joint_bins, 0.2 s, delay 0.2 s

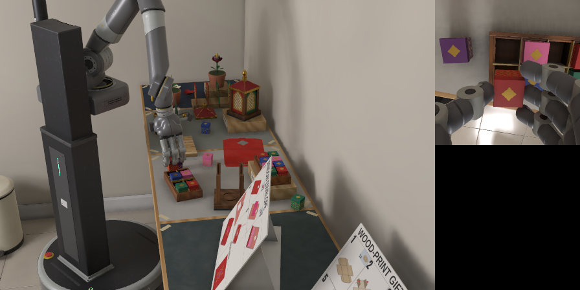R joints 59 32 -38 127 38 35 -27, 56 -443 102, 5 -9 -100, -43 -90 6, 32, tips 0 -27 175, 30 23 178, 0 28 178, -30 23 177. Torso joints 793. Base. Camera -1174 -1859 1087, 65 62 -45, 69 -72 0

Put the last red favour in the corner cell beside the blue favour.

129 131 130 129 132 124 127 29 128 128 128 128 128 128 128 128 128 128 128 128 128 128 128 128
